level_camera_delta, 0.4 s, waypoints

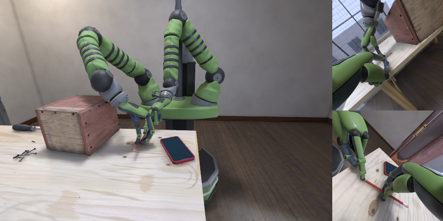R -106 309 541, 3 99 -16, 100 -3 -3, 8, tips 15 29 146, 23 53 144, 6 51 144. L -55 340 687, -8 94 -32, 38 33 87, 0, tips 35 -91 108, 30 -120 144, 5 -30 68. Camera 329, -1 34 94, 100 3 0

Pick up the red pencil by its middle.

R500500500500500500492t500508500i499496499m500496498 L501501500501500499500t500500500i499504502m500500500
